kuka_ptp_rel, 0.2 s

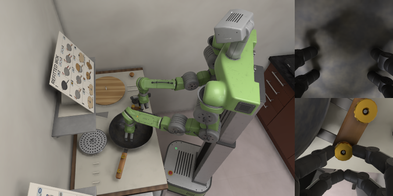R joints -22 -20 84 33 40 -119 119, 465 -41 102, 0 0 -100, 56 -83 0, 18, tips 18 -17 146, 18 17 146, -18 6 142, -18 -6 142. L joints -4 -19 80 24 32 -102 133, 489 166 31, 0 0 -100, 13 -99 0, 71, tips 18 43 147, 18 -43 147, -18 -43 147, -18 43 146. Torso joints 787. Base. Camera 200 825 1327, 16 -61 -78, -96 -29 2

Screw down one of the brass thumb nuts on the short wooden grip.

R: PTP_REL {A1 -0.59, A2 0.13, A3 0.66, A4 -1.45, A5 -0.04, A6 0.58, A7 15.55}
R: GRIP(5.1)
R: SET_thumb({thumb_x -0.3, thumb_y -12.6, thumb_z 4.3})
R: SET_index({index_x 0.0, index_y 18.1, index_z 8.1})
R: SET_middle({middle_x 0.0, middle_y 7.3, middle_z 4.6})
R: SET_ring({ring_x 0.0, ring_y -7.3, ring_z 4.6})
L: PTP_REL {A1 0.01, A2 0.16, A3 -0.94, A4 1.00, A5 0.13, A6 -0.28, A7 0.12}
L: GRIP(69.4)
SET_torso({t1 1.3})
